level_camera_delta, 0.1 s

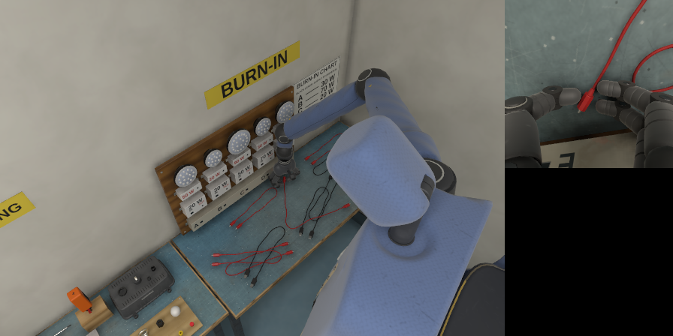R 46 1421 1208, -1 99 12, -94 3 -35, 21, tips 0 -23 159, 15 20 159, -15 21 160. Base. Camera 1424, -6 73 68, 100 8 0

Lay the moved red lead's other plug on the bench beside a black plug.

R502507502502501499491t500505500i500496502m500496500 B500500500
